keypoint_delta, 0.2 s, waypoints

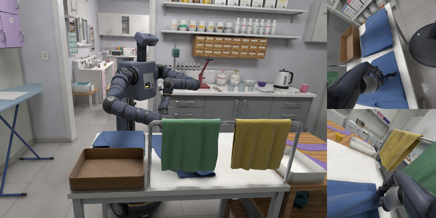R 180 519 887, 30 95 -3, 88 -29 -37, 0, tips 16 31 124, 22 46 124, 6 45 125, -12 47 122, -28 49 109. L 49 471 1288, 46 89 3, 73 -40 56, 0, tips 16 -55 121, 21 -69 126, 4 -70 125, -13 -65 121, -28 -66 109. Base. Camera 614, 1 31 95, 100 -4 0

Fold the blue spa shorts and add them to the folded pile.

R515488503499500500499501500t503529488i497485492m499493496r500500500l500500500 L525484503497501502497500502t503480488i499517495m500508497r500499501l500500500 B500500500
